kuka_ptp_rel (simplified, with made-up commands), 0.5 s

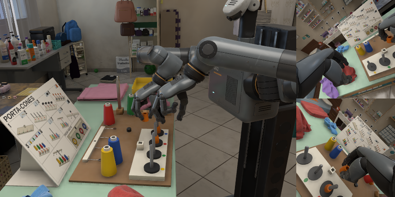R joints 78 51 -55 119 -122 101 -96, 465 -21 169, 1 -1 -100, 99 -13 1, 17, tips 17 30 123, 25 62 125, 6 64 124, -13 42 57. L joints 85 108 -63 122 -78 65 -155, 461 218 271, 0 1 -100, -97 25 0, 34, tips 17 -21 124, 26 -72 124, 6 -73 125, -13 -40 66. Torso joints 559. Camera 749 888 623, -29 -88 -37, -95 32 -3

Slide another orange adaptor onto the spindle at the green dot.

R: PTP_REL {A1 3.39, A2 -9.67, A3 -3.09, A4 -5.43, A5 -1.89, A6 -2.61, A7 -1.90}
R: GRIP(1.7)
R: SET_ring({ring_x -0.2, ring_y 1.8, ring_z -0.4})
L: PTP_REL {A1 0.06, A2 -0.16, A3 0.06, A4 0.01, A5 -0.11, A6 0.13, A7 0.17}
